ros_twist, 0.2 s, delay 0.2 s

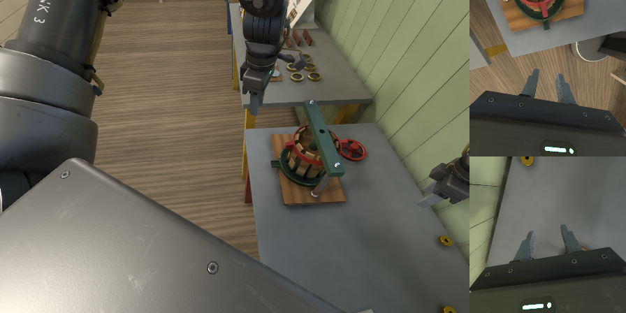R 577 -343 149, -1 -2 -100, -96 28 1, 50. L 519 182 312, 0 -1 -100, -99 -10 0, 34. Base. Camera 114 34 683, 50 27 -82, 47 -88 0

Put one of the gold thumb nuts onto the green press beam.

right_twist: {linear: {x: -0.044, y: -0.235, z: -0.101}, angular: {x: -0.03, y: -0.05, z: 0.52}}
right_gripper: {position: 0.050}
left_twist: {linear: {x: 0.000, y: 0.000, z: 0.000}, angular: {x: 0.00, y: 0.00, z: 0.00}}
left_gripper: {position: 0.034}
cmd_vel: {linear: {x: 0.000, y: 0.000}, angular: {z: 0.00}}
